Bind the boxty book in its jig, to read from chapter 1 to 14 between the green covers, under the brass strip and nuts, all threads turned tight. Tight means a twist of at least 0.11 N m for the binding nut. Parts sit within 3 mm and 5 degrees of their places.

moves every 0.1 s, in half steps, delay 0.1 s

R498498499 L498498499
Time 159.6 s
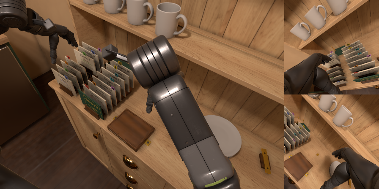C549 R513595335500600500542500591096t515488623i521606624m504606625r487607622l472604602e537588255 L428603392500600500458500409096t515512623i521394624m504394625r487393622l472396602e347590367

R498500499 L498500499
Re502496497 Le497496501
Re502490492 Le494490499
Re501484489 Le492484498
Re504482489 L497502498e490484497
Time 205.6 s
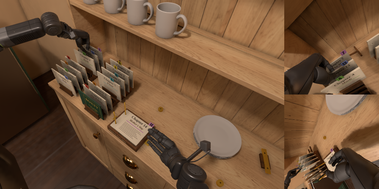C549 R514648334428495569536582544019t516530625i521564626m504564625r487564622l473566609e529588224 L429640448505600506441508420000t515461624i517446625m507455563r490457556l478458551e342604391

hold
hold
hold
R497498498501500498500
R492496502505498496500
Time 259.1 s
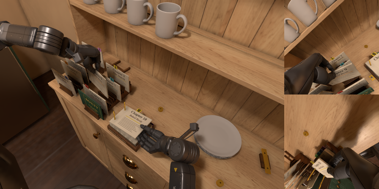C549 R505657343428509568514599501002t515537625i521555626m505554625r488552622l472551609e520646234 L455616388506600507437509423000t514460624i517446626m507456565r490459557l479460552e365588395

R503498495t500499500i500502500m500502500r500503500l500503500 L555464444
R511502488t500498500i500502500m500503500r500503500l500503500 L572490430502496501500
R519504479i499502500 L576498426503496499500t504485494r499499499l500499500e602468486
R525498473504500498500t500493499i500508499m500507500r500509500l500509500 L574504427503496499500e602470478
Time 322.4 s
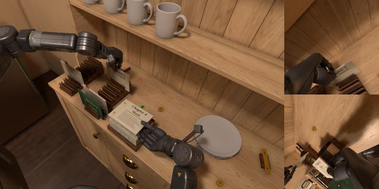C549 R505650343426496567508599515000t516537624i521554625m504552625r488549622l472550610e516652235 L473636412505600507437509423000t516461624i518446625m506456571r490460563l479461557e376597397

R494500499490500485500t499510496i500495498 L499426493m500500497r500500497l500500498e506464494
R497500498t500503499i500498499r500499500 L507430463m500500497r500500497l500500498
Rt500499500i499500499m500500499r500501500l500501500 L514446430500496500500
R498498496t500498501i499501500m500501500l500502500 L522460404501496498500m500500497r500499497l500499498
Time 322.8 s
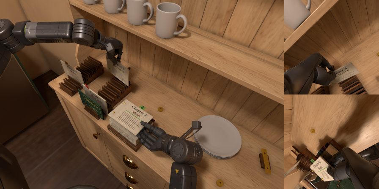C549 R505650343426504567514598510002t516537624i521555625m504552625r488549622l472551610e518650235 L475623405505600507438509422000t515461624i516446625m506456567r490460560l479460554e380590396

R500498496t500498500i500501500m500502500r500503500l500503500 L524472396501494498500
R509502489t500497500i500502500m500503500r500503500l500503500 L525478395m500500497l500499498
R519504483t500498500 L524478396500494500500m500500497r499499498l500499498e565470482
R524500477504500498500t500494500i500507500m500509500r500508499l500508500 L524478396500494500500e567462476
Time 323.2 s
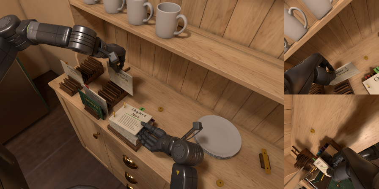C549 R506651341426504567514598510006t516534624i521557626m504555625r488552622l472554610e518650235 L479619386506600508441510420000t515461624i516446625m506456565r490459558l479459552e388586395

R525490475508500493500t499496500l501509500 L524478396501494498500
R514484483517500487500r500508500l500510500 L522482400m500499499r500498499
R504476493526498478500m500503500r500507501l500507500 L521478411501496498500
R496472502535498471500e487518483 L513484432
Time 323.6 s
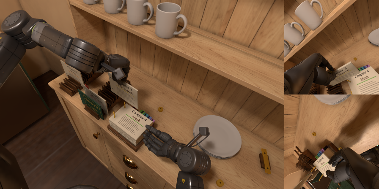C549 R510648337426503567523595522018t515530624i521564626m504563625r488561622l473564610e518650229 L485614363506599509444511418000t515461624i516446625m506455562r490457556l478458551e406578387

R492468507539498467500r500503500 L507490456500498500500e530474476
R488464509546496464500 L502494480e513480485
R489462507549496461500 Le504490493
R491462508549498461500 L497498501
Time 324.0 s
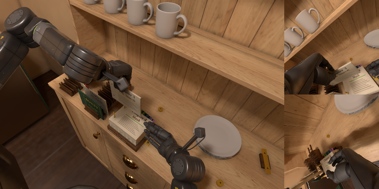C549 R509642339424501565544575549019t515530624i521564626m504564625r488564622l472566610e514655225 L487613357506599509445511417000t515461624i516446625m506455562r490457556l478458551e410575384

R491462508549498461500
R491462508547496462500
R491462508547496462500
R492462507546498464500
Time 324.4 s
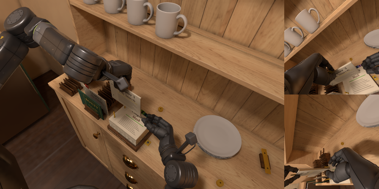C549 R508634341423500564559539571019t515530624i521564626m504564625r488564622l472566610e509660224 L487613357506599509445511417000t515461624i516446625m506455562r490457556l478458551e410575384

R492468507541498468500
R493474505533498475500
R494480503525498480500
R495484502520498486500
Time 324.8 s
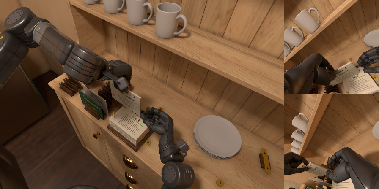C549 R507629342422500563562509578019t515530624i521564626m504564625r488564622l472566610e505664227 L487613357506599509445511417000t515461624i516446625m506455562r490457556l478458551e410575384

R495488502516498488500
R497492501508500493500
R497496501
hold
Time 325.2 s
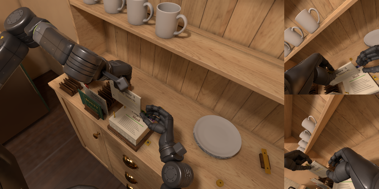C549 R506627342422500562562500578019t515530624i521564626m504564625r488564622l472566610e504666228 L487613357506599509445511417000t515461624i516446625m506455562r490457556l478458551e410575384

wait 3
R495498502 L496498500
hold
hold
L497498501
hold
R496498500
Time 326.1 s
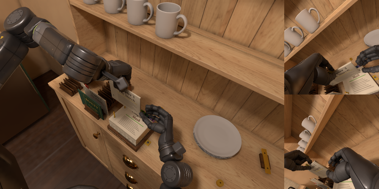C549 R506627342422500562562500578019t515530624i521564626m504564625r488564622l472566610e504666228 L486613358506599509445511417000t515461624i516446625m506455562r490457556l478458551e409575384

R486496508501500498500
R477496517502500497500
R470494520502500497500
R470494520502502497500t500503500i500497500m500498500r500497500l500496500
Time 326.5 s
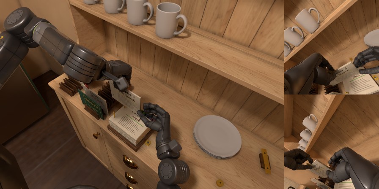C549 R503627345422500562562498578019t515530624i521564626m504564625r488564622l472566610e503666231 L486613358506599509445511417000t515461624i516446625m506455562r490457556l478458551e409575384

R479498513t500505500i500494500m500496500r500495500l500494500 Li502511496
Rt500505500m500496500r500495500l500494500 L498500499t503487495
R498502499t500505500i500494500m500495500r500495500l500494500 L498502499
R501502498t500504500i500494500m500495500r500495500l500494500
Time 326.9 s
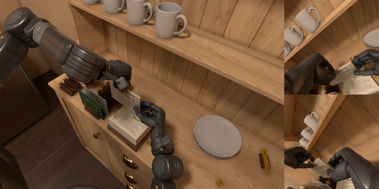C549 R500627347422501563563497578008t515535624i521558626m504560625r488559622l472560610e503667232 L486614358506599509445511417000t515460623i517446625m506455562r490457556l478458551e409575384

R500502500t500504500i500494500m500495500r500495500l500494500 L497502498
R498502499t500504500i500494499m500495500r500495500l500495499
R497502498t500500499i500498499m500495500r500495500 L498502499
R498502499t500502499i500498499m500498500 L498502499t502491497i501509497
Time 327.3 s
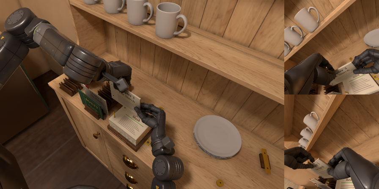C549 R500628347422501563563497578002t515536625i521554626m504554625r488553622l472553609e503667231 L486615358506599509445511417000t515460623i517445625m506455562r490457556l478458551e409575384

R498502499t501508497i499495498m500500499r500495500l500497500 L498502499t501497499i501503499
Rt501514496i499492498m500500499 Lt500501500i500499500
R498500499t501517495i499490497m500498499r500498499 L497500501t500501500i500499500
R498500499m500498499r500497498 L496498500t500502500i500498500
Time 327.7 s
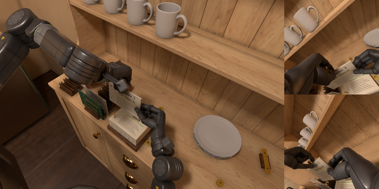C549 R501629347422501563563497578001t515538624i521554626m504553625r487550623l472550609e502667231 L486615358506599509445511417000t515462624i516444626m506455562r490457556l478458551e410576384

R498502499495500504500i499489496r501496498 L496482500t500502500i500498500
R498500499488500509500r501497499 L491462504t500503500i499497500
R500498496482500515500 L466462524i499497500m500500501r500501501l500500501
R500500496477500519500 L437476547m500500502l500501501
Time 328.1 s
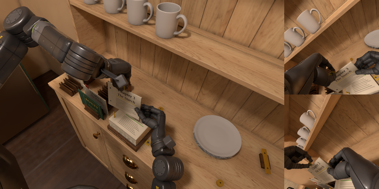C549 R501629346422500563563507578000t515538625i521554626m504553624r488550622l472550609e504666230 L484610359506599509445511417002t515465624i516441626m506455562r490457556l478458551e406574385

R502504497475500525500 L420498565t500501500r500501502e407514539
R502506497470500529500 L417516570t500502500i500499500m500502504r500502503l500500503e398524539
R503510495462500534500 L419530569m500501503r500501506l500500504e396534533
R504512493457498540500 L420534568499502502500m500501507l501501503
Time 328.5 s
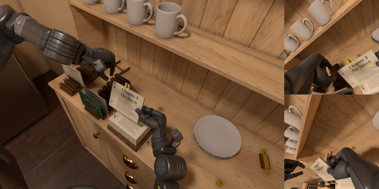C549 R502631346422498563558536573000t515538625i521554626m504553624r488549622l472550609e508661229 L468613374507599509445511417004t515466624i516439626m506456566r490460560l478459554e386579393

R507514492453498542500 L423534567t500501501r500500503l501502504
R508516491452500544500e523474513 L423534567499502502500m500499504r500500502
R508520491449500545500 L422536569m500500502r500500502l501501503
R505522491451500546500 L421536566m500500502r500500502l500500502
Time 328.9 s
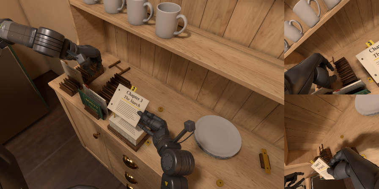C549 R503635344423495564540574554000t515538625i521554626m504553624r488549622l472550609e513656232 L452620388506600508443510418005t515467625i516439626m506456572r490459564l479461558e363589395

R505522491453500542500 L423536567500502500500m500500502r500500502
R506522490456498542500 L424536565m500500502
R505520491461498536500 L424534565
R504518493468500528500 L424534565499500502500
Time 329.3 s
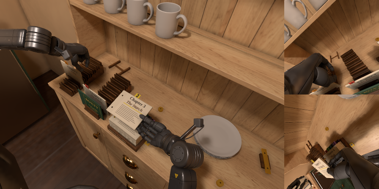C549 R505640343424493565514595526001t515538625i521554626m504553624r488549622l472550609e517651235 L436628402506600508443510419005t515467625i516439626m506456574r490460566l478461559e342598391

R503512495477500519500 L423534567499502502500
R503506495486500513500 L427532564
R500500496 L432530560
R499500497499500502500 L441526552
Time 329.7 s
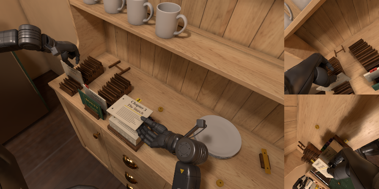C549 R505642342425493566504599514001t515538625i521554626m504553624r488549622l472550609e517650237 L421636416505600507442509419005t515467625i516439626m506456574r490459566l478461559e326603382

L452520540500500500500
Rt500515495 L465514529
L481508517
hold
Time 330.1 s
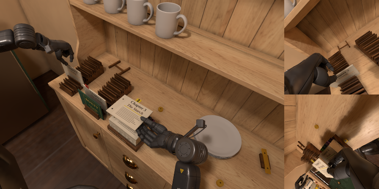C549 R505642342425493566504599515001t515538625i521554626m504553624r488549622l472550609e517650237 L413640423505600507442509419005t515467625i516439626m506456574r490459566l478461559e321604378

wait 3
R501498498
R504498498 L505496496
R505498496
hold
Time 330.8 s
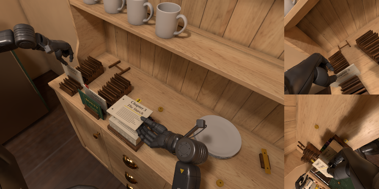C549 R505642342425493566504599515001t515538625i521554626m504553624r488549622l472550609e517650237 L413640423505600507442509419005t515467625i516439626m506456574r490459566l478461559e321604378

hold
Rt499516494m501500500
hold
R504504498499500502500 L501510498500502500500
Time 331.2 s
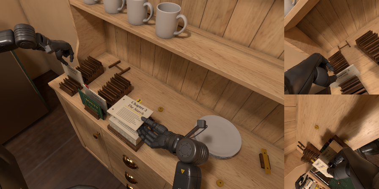C549 R505642342425493566504599515001t515538625i521554626m504553624r488550622l472550609e517650237 L413640423505600507442509419005t515467625i516439626m506456574r490459566l478461559e321604378

R505510496 L501526498
R504514498 L501534498
R501516498 L502534497
R500516500500500500500 L502520497
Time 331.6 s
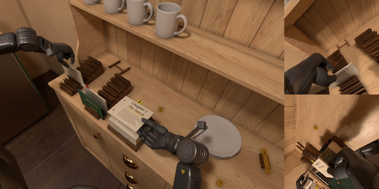C549 R506644342425493566503599514001t515538625i521554626m505553624r488550622l472550609e517651236 L414645423505600507441508420005t515467625i516439626m506456574r490459566l478461559e321605377

R501516498 Lt501497500i500503500
R501516498 Lt500494500i500505500
R499518497 L501498498t500494500i500505500
Lt500494500i501506500
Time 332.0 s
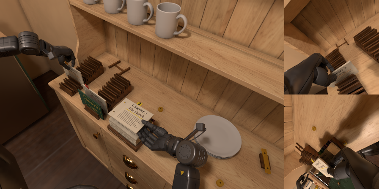C549 R506648342425493566504599514001t515538625i521554626m505553624r488550622l472550609e516652236 L414647423505600507441509420000t515464625i516442626m506456574r490459566l478461559e321605377

Lt500494500i501506500
R501498498 Lt500497499i500503499
Lt501492497i501508497m500500499r500500499l500500499
Lt501487494i502513494m500500497r500500497l501500497
